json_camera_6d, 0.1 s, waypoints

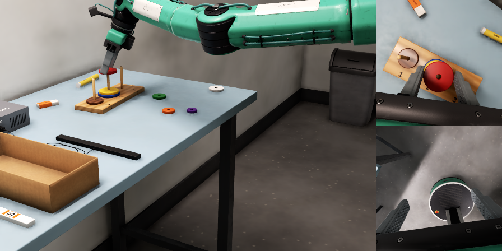R 509 -413 1616, 0 93 36, 96 -9 25, 110. L -238 -172 1586, -38 84 38, 13 -36 92, 53. Camera 510, 0 -93 -36
{"right": {"position": [0.509, -0.413, 1.616], "rotation": [-0.263, -0.345, 0.901, 0.965, -0.095, 0.246], "gripper": 0.110}, "left": {"position": [-0.238, -0.172, 1.586], "rotation": [-0.916, -0.401, -0.032, 0.126, -0.360, 0.925], "gripper": 0.053}}

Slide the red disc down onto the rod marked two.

{"right": {"position": [0.508, -0.413, 1.616], "rotation": [-0.263, -0.346, 0.901, 0.965, -0.094, 0.246], "gripper": 0.110}, "left": {"position": [-0.238, -0.156, 1.591], "rotation": [-0.912, -0.408, -0.036, 0.125, -0.360, 0.925], "gripper": 0.042}}
